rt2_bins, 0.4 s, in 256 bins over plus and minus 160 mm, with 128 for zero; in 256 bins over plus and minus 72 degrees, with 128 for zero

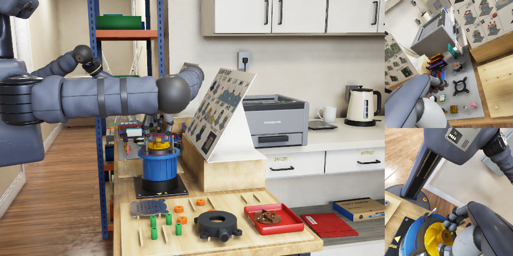R 475 -81 175, -3 3 -100, -84 55 4, 31, tips 15 24 125, 24 70 126, 7 69 126, -10 40 66, -21 39 60. L 472 305 241, 0 0 -100, -100 0 0, 96, tips 15 12 123, 21 -106 124, 4 -106 125, -13 -107 122, -28 -104 102. Base. Camera -62 -1149 446, 52 83 -20, 85 -53 -1

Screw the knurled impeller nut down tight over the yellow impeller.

0 128 128 128 128 128 215 174 128 128 128 128 128 128 128 128 128 128 128 128 128 128 128 128 128 128 128 128 128 0 128 128 128 128 128 128 128 128 128 128 128 128 128 128 128 128 128 128
